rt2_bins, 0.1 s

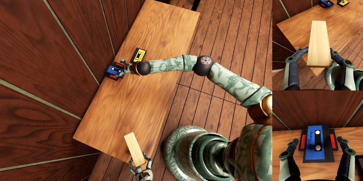R 691 -200 44, 83 1 -56, 1 -100 0, 76, tips 0 -44 97, 0 43 97. L 438 153 138, 54 -54 -64, -70 -71 0, 33, tips 0 25 96, 0 -19 96. Camera 448 114 730, 15 -32 -93, -93 -38 -2

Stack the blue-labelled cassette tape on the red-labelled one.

0 117 128 137 128 128 128 20 128 128 128 128 128 128 128 128 128 128 128 128 197 128 128 128 128 128 128
